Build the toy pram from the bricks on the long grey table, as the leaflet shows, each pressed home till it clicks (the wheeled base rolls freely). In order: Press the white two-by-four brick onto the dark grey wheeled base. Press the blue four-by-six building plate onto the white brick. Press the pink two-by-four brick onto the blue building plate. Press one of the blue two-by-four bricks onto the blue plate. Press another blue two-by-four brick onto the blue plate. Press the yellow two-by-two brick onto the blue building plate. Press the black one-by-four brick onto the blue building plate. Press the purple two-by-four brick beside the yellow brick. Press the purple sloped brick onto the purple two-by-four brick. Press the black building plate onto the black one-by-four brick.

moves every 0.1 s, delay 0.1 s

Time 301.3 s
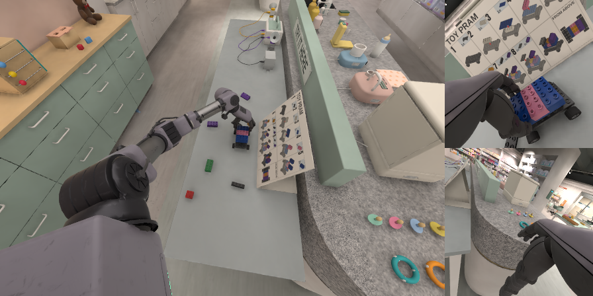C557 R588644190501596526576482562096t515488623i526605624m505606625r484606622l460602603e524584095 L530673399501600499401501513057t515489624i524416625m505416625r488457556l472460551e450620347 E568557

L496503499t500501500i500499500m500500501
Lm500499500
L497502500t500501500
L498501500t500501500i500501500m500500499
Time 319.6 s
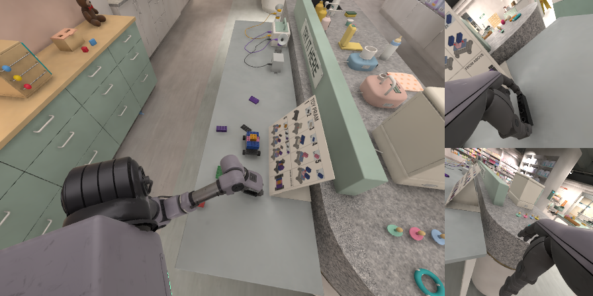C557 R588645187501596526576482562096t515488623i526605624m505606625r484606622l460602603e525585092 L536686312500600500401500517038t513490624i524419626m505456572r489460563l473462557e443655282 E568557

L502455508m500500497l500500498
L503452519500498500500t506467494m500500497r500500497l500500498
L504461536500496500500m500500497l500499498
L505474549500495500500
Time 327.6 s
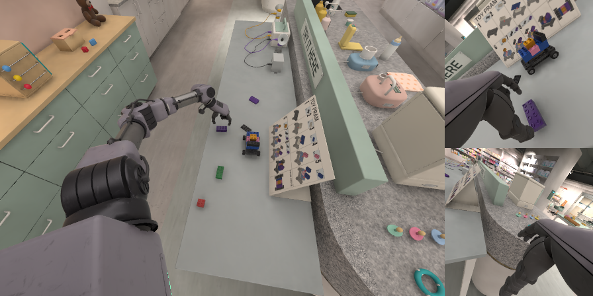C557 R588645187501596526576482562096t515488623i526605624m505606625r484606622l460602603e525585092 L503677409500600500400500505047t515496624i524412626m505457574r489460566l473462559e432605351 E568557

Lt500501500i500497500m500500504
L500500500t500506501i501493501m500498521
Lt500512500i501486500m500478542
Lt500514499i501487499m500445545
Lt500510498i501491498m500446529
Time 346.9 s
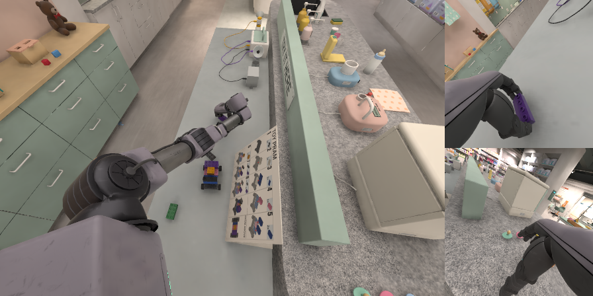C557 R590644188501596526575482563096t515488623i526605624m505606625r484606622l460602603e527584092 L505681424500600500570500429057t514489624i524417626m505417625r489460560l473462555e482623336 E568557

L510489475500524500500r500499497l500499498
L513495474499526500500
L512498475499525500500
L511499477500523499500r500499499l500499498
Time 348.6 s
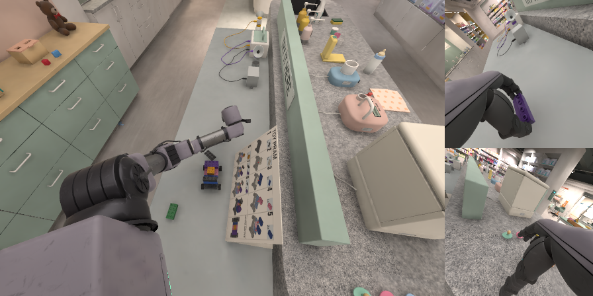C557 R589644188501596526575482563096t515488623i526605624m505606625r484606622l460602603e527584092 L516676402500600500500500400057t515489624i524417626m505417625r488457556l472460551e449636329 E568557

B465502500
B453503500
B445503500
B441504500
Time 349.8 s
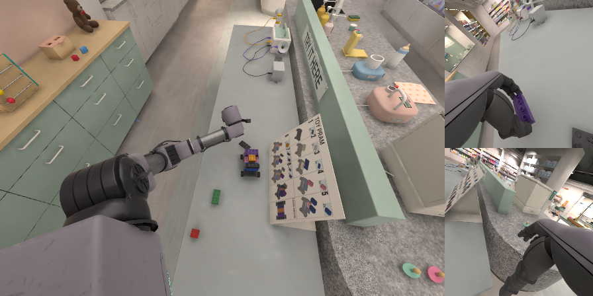C557 R584645189501596526575482563096t515488623i526605624m505606625r484606622l460602603e522585093 L510677403500600500501500400057t515489624i524417626m505417625r488457556l472460551e444636330 E568557

hold
Lt505468493
hold
hold
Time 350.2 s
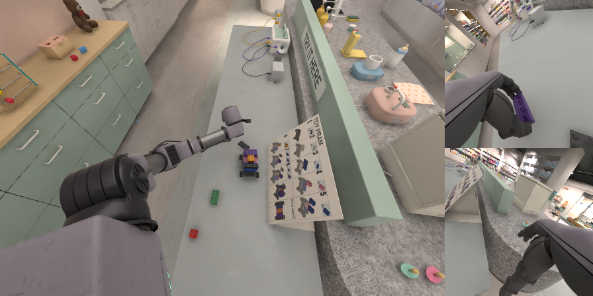C557 R584645186501596526576482562096t515488623i526605624m505606625r484606622l460602603e521584091 L512676401500600500500500400057t516489624i524416626m505417625r488457556l472460551e444636329 E568557

hold
L501488498500501500500t502467493
L502476496500504500500
L506474488500513500500
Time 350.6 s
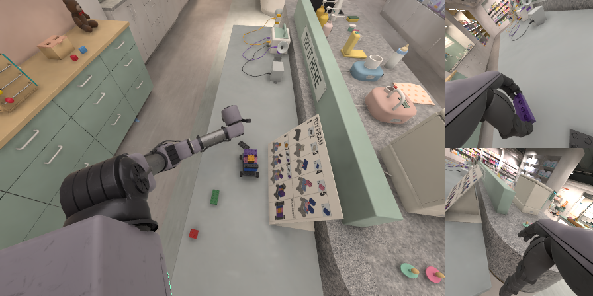C557 R584645186501597526576482562096t515488623i526605624m505606625r484606622l460602603e521584091 L512674401500600500499500400057t517489624i524416626m505417625r488457556l472460551e444636329 E568557

L509477479500521500500
L511485473499525500500
L512492473499526500500
L513495474499527500500
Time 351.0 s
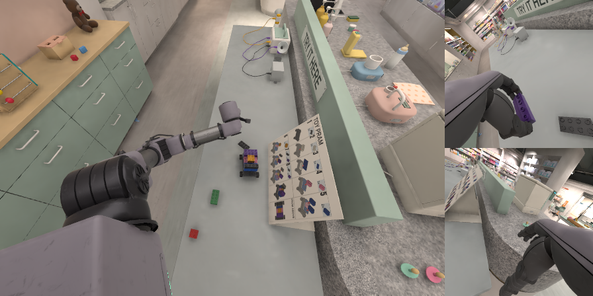C557 R584645186501596526576482562096t515488623i526605624m505606625r484606622l460602603e521584091 L516665393500600500472500404057t516489624i524416626m505417625r488457556l472460551e435631333 E568557

L513495473499527500500
L512496473499527500500t501468493
L512496473500527500500
L512496473499527499500
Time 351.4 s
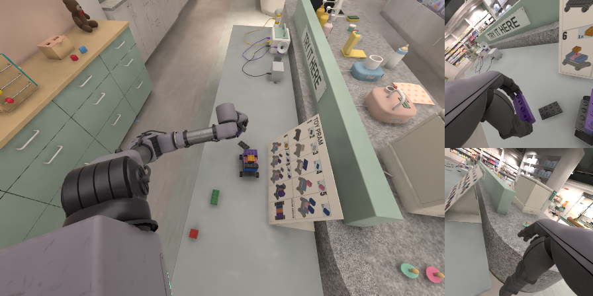C557 R584645186501596526576482562096t515488623i526605624m505606625r484606622l460602603e521584091 L521663381499600500437500422057t516489624i524417626m505417625r488457556l472460551e429627335 E568557

L513496474499526499500
L513495474499527500500
L513496473499527500500
L512496474499525500500
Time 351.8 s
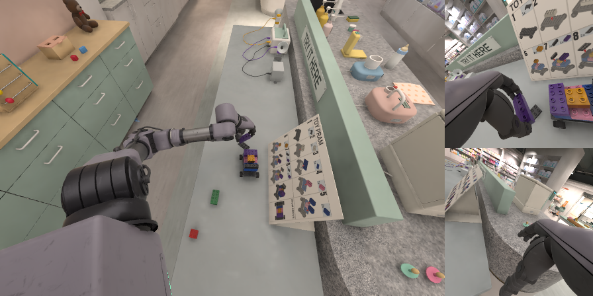C557 R584645186501596526576482562096t515488623i526605624m505606625r484606622l460602603e521584091 L526661369499600500411499454057t514489624i524417626m505417625r488457556l472460551e426624337 E568557

L511496475499524500500
L510498479499522500500
L509499482500519499500
L507500485500515500500t504467494i499517498
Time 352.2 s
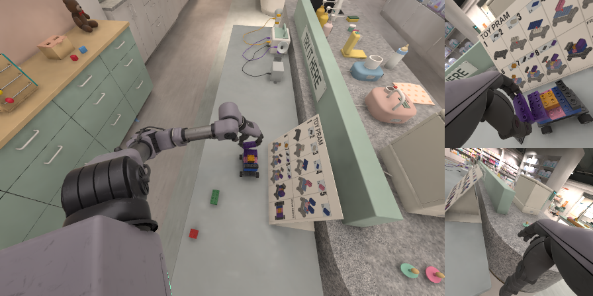C557 R584645186501597526576482562096t515488623i526605624m505606625r484606622l460602603e521584091 L531659358499600500401499489057t514489624i524417626m505417625r488457556l472460551e429625337 E568557

L505502488499512500500
L504504492499508500500
L502505496500504500500
hold
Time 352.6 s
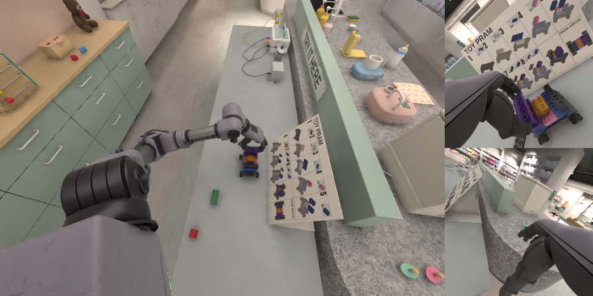C557 R584645186501596526576482562096t515488623i526605624m505606625r484606622l460602603e521584091 L533660353499600500400499508058t515489624i524417626m505417625r488457556l472460551e433628335 E568557

L500501500
hold
hold
hold
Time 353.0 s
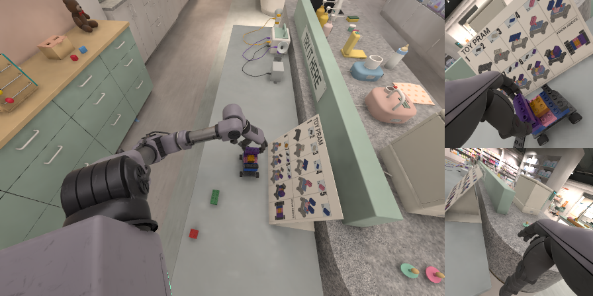C557 R584645186501596526576482562096t515488623i526605624m505606625r484606622l460602603e521584091 L534661353499600500400499509058t515489624i524417626m505417625r488457556l472460551e433629334 E568557

L499501500499499500500
L498502501499498500500
L498502501500498499500
L498502500500498499500
L498502500
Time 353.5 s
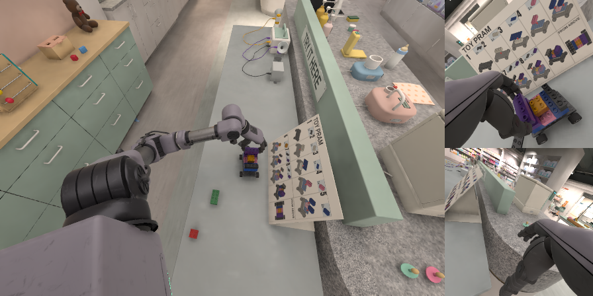C557 R584645186501596526576482562096t515488623i526605624m505606625r484606622l460602603e521584091 L533662353500600500400500506058t515489624i524417626m505417625r488457556l472460551e432628335 E568557

L500503500
L500503500
L500503500
L500502500
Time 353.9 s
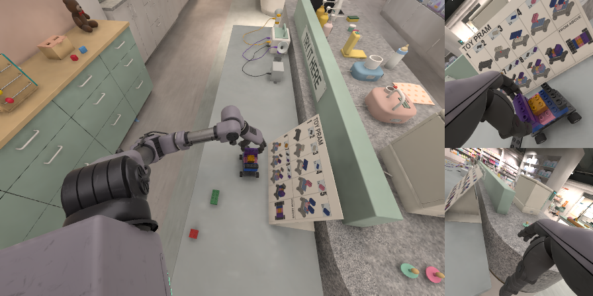C557 R584645186501596526576482562096t515488623i526605624m505606625r484606622l460602603e521584091 L533663353500600499400500506058t515489624i524417626m505417625r488457556l472460551e431629334 E568557

hold
hold
hold
hold
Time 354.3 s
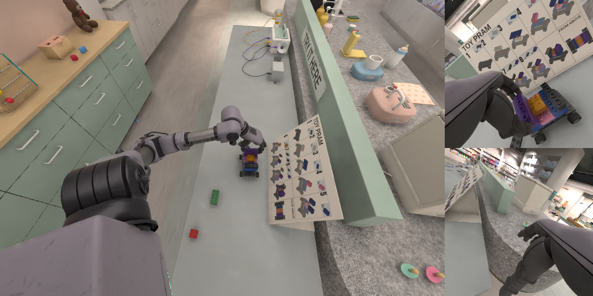C557 R584645186501596526576482562096t515488623i526605624m505606625r484606622l460602603e521584091 L533663353500600499400500506058t515489624i524417626m505417625r488457556l472460551e432629334 E568557

hold
L500499500
L500498499
L501499499500500501500
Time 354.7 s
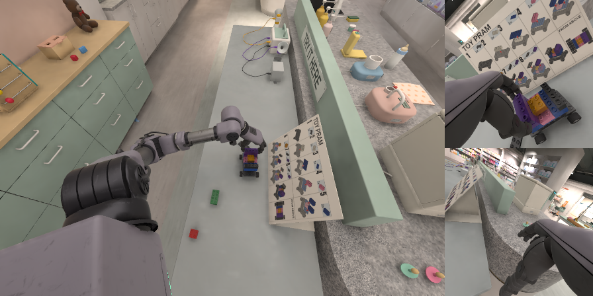C557 R584645186501596526576482562096t515488623i526605624m505606625r484606622l460602603e521584091 L533663353500600499400500506058t515489624i524417626m505417625r488457556l472460551e432629334 E568557

L501500499501500501500
hold
hold
L499502500
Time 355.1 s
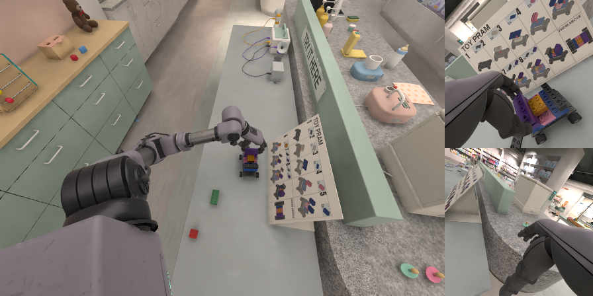C557 R584645186501596526576482562096t515488623i526605624m505606625r484606622l460602603e521584091 L533663352499600500400499506058t515489624i524417626m505417625r488457556l472460551e433630333 E568557

L499504500
L499505500
L498507500
L498509499
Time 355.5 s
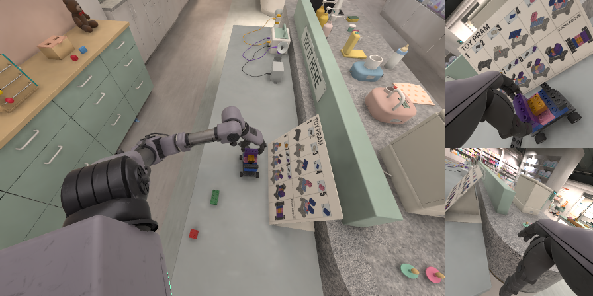C557 R584645186501596526576482562096t515488623i526605624m505606625r484606622l460602603e521584091 L533663353500600500400500506057t515490624i524417625m505417625r488457556l472460551e432630333 E568557

L497511499
L496513499
L495514499
L495515498
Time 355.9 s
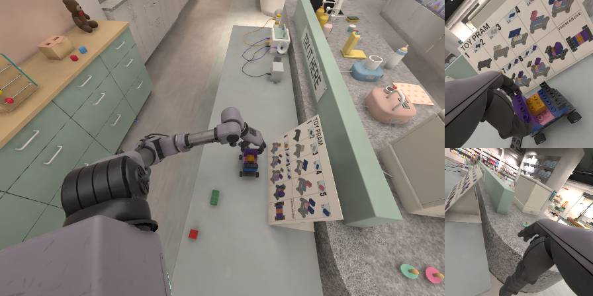C557 R584645186501596526576482562096t515488623i526605624m505606625r484606622l460602603e521584091 L533664353500600501400500506057t515490624i524417625m505417624r488457556l472460551e431630333 E568557

L494517498
L494517498
L494514498
L494510499
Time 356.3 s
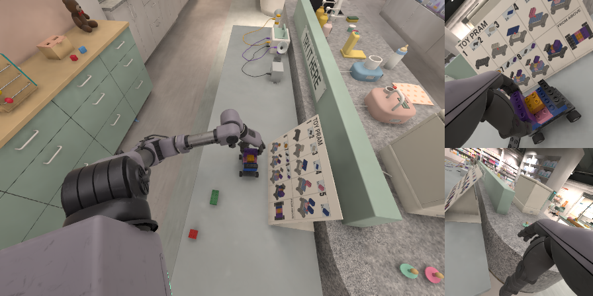C557 R584645186501596526576482562096t515488623i526605624m505606625r484606622l460602603e520584091 L532667353501600501400501506057t515489624i524416625m505417625r488457556l472460551e431631332 E568557

hold
hold
hold
L495506499
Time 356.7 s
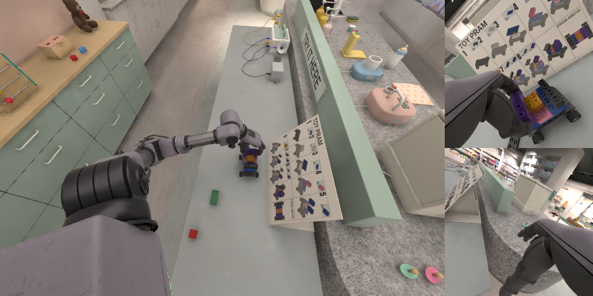C557 R584645186501596526576482562096t515488623i526605624m505606625r484606622l460602603e520584091 L532667353501600501400501506057t515489624i524416625m505417625r488457556l472460551e431631332 E568557

L496504499
L496504499
hold
hold
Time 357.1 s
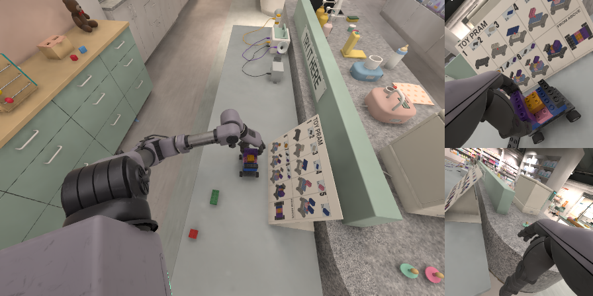C557 R584645186501596526576482562096t515488623i526605624m505606625r484606622l460602603e521584091 L532666353500600500400500506057t515489624i524416625m505416625r488457556l472460551e431631332 E568557

hold
L497504500t502472495i499515499m500515498
L497503500t501488499i500506500m500506499
Lt500501500i500499500m500501500
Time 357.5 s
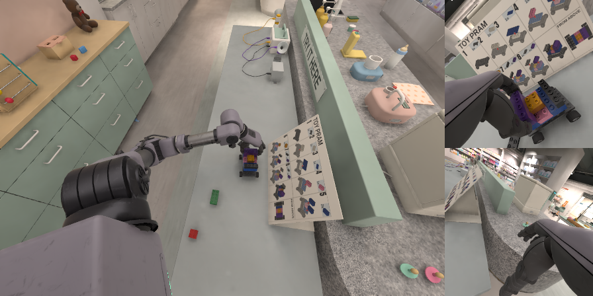C557 R584645186501596526576482562096t515488623i526605624m505606625r484606622l460602603e521584091 L532666353500600500400500506057t515489624i524416625m505416625r488457556l472460551e431631332 E568557

L497502500m500499500
Lt500501500
L498501500t500501500i500501500
L498498499t500502500i500499500m500499500
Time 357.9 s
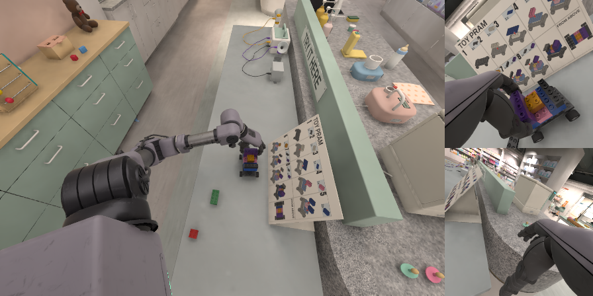C557 R584645186501596526576482562096t515488623i526605624m505606625r484606622l460602603e521584091 L532666353500600500400500506062t515490624i524414625m505414625r488457556l472460551e431631332 E568557

L499495500t500507500i501495500m500495500r500501502l500501502
L500489500t500508500i501493500m500493500r500501505l500501504
L501483500500499500500t500504500i500495500m500495500r500501505l500501504
L501480500500494500500i500499500m500499500r500501505l500501505
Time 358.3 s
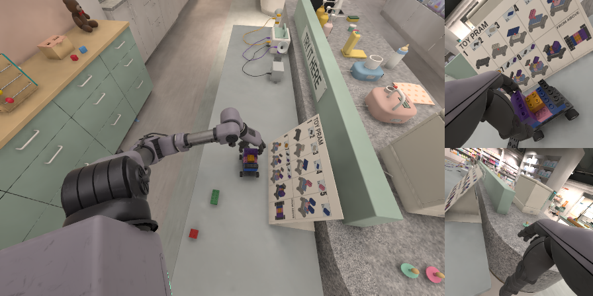C557 R584645186501596526576482562096t515488623i526605624m505606625r484606622l460602603e521584091 L532664352499600500400499506072t515496625i525409625m505409625r488458558l472461553e431629334 E568557

L501479500500489500500i500502500m500501500r500501505l500501504
L501487500500487500500t500499500i500503500m500502500r500501505l500501504
L502495500500487500500m500502500
L501500499499492500500
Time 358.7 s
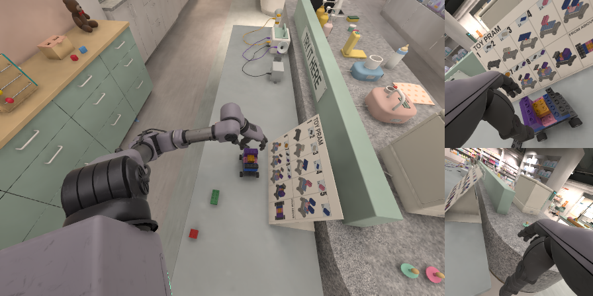C557 R584645186501596526576482562096t515488623i526605624m505606625r484606622l460602603e521584091 L532656353499600500400499492073t515497624i525409625m505408625r489459564l473462558e431627335 E568557

hold
hold
hold
hold
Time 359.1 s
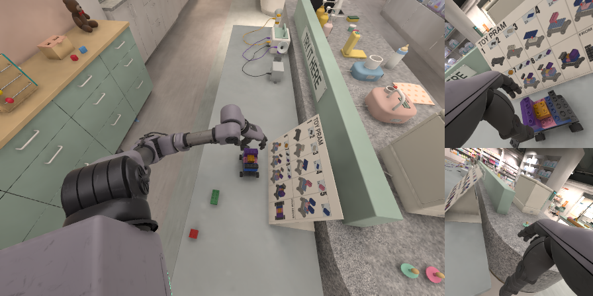C557 R584645186501596526576482562096t515488623i526605624m505606625r484606622l460602603e521584091 L532656352499600499401499485072t515497624i524410625m505410625r489460566l473462559e431629334 E568557

Lt500501500i500498500m500506499
Lt500506500i501493501m500525490
Lt500512499i501488500m500540472
Lt500514499i501488499m500538458
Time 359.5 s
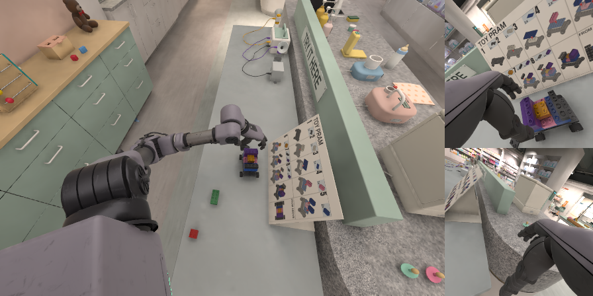C557 R584645186501596526576482562096t515488623i526605624m505606625r484606622l460602603e521584091 L532656352499600499401499485070t515498625i525407626m505419623r489460566l473462559e431629334 E568557

Lm500522465
hold
Lm500502493
Lm500500494
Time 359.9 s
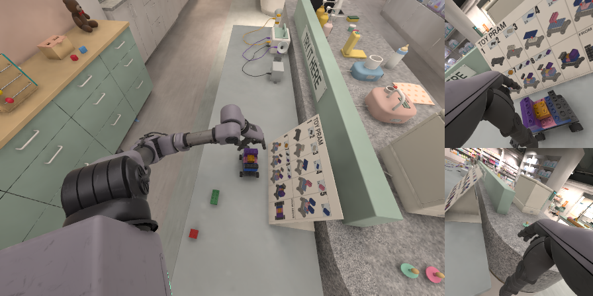C557 R584645186501596526576482562096t515488623i526605624m505606625r484606622l460602603e521584091 L532656352499600499401499485071t515512623i526395625m505457580r489460566l473462559e431629334 E568557

Lt500494501i500501500
Lt500491501i499505501
Lt500488501i499508501
Lt500489500i499510500
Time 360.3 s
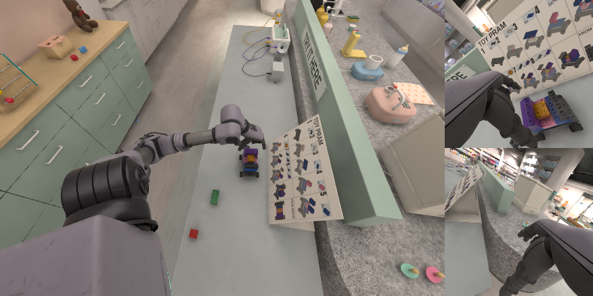C557 R584645186501596526576482562096t515488623i526605624m505606625r484606622l460602603e521584091 L532656352499600499401499485065t515507624i526397625m505457575r489460566l473462559e431629334 E568557

Lt500489500i499510500
Lt500489500i499510500
Lt500489500i499510500
Lt500489500i499511500
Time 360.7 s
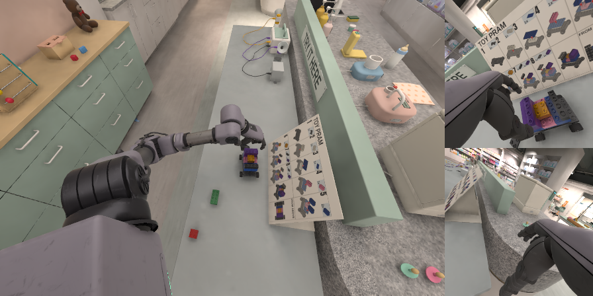C557 R584645186501596526576482562096t515488623i526605624m505606625r484606622l460602603e521584091 L532656352499600499401499485045t515493624i524410626m505457575r489460566l473462559e431629334 E568557

Lt500489500i499511500
Lt500491500i499511500
Lt500493500i499511500
Lt500493500i499511500
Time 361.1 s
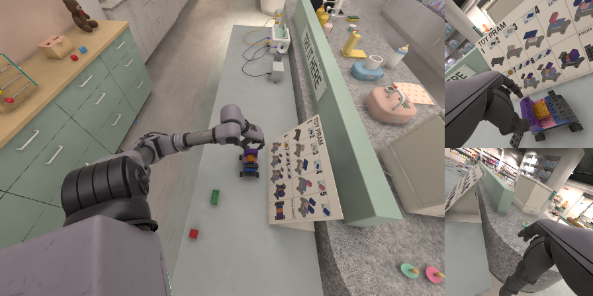C557 R584645186501596526576482562096t515488623i526605624m505606625r484606622l460602603e521584091 L532656352499600499401499485025t515480624i523424626m505457575r489460566l473462559e431629334 E568557

Lt500492500i499511500
Lt500497500i500505500
Lt500497500i500504500
Li500503499
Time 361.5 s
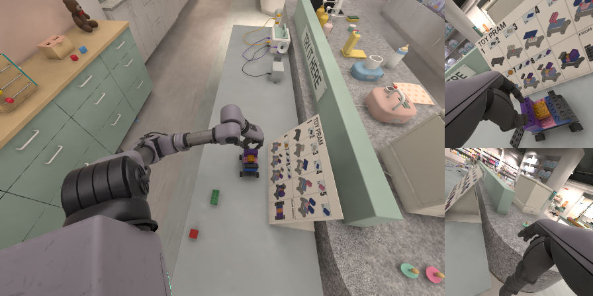C557 R584645186501596526576482562096t515488623i526605624m505606625r484606622l460602603e521584091 L532656352499600499401499485011t515472624i522436626m505457575r489460566l473462559e431629334 E568557

Lt500494499i499508498m500500498r500500499l500500499
Lt500498500i500501500m500500499r500501500l500500501
Lt500497499i500502499l500501500
Lt500501500i501496501m500500501r500500501l500500501
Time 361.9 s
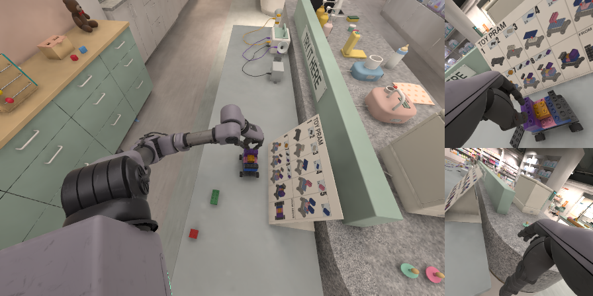C557 R584645186501596526576482562096t515488623i526605624m505606625r484606622l460602603e521584091 L532656352499600499401499485004t515469624i521442625m505456573r489460565l473462559e431629334 E568557

hold
hold
L502502499501500500500
L503505498
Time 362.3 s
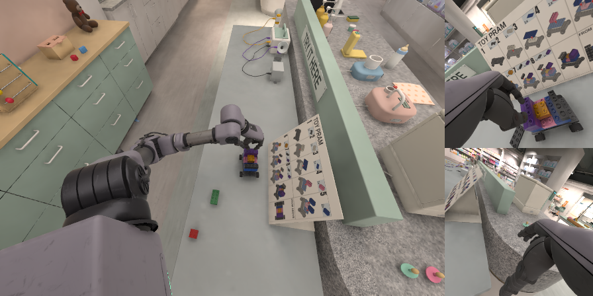C557 R584645186501596526576482562096t515488623i526605624m505606625r484606622l460602603e521584091 L532657352499600500401499485007t515469624i522438625m505457574r489460566l473462560e432630333 E568557

L502505498
L500505500
L498507501
L497510500
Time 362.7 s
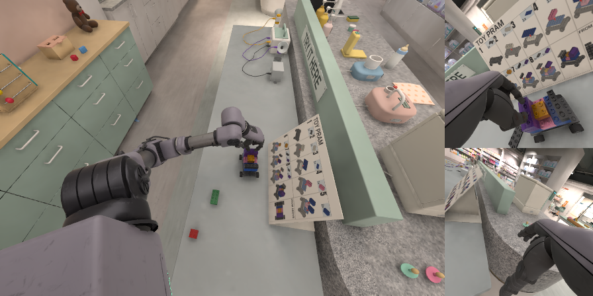C557 R584645186501596526576482562096t515488623i526605624m505606625r484606622l460602603e521584091 L533659352499600500401499485007t515469624i522438625m505457574r489460566l473462560e432632331 E568557

L497511499
L496513499500500500500
L495514498
Lt500496500i500502500m500500499r500500498l500500499
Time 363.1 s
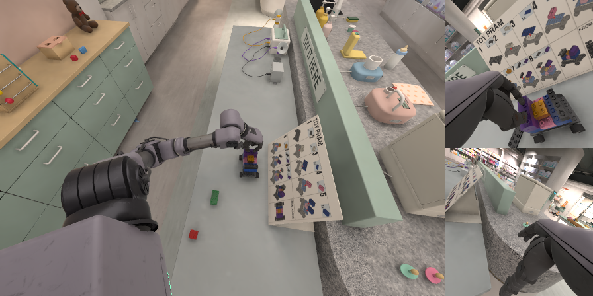C557 R584645186501596526576482562096t515488623i526605624m505606625r484606622l460602603e520584091 L533660352501600501401501485005t515468623i522440625m505457574r489460566l473462560e431632330 E568557

Lt500495499i499504499m500500497r500500497l500500497
hold
Lm500500497r500500497
Lm500500497r500500497l500500498
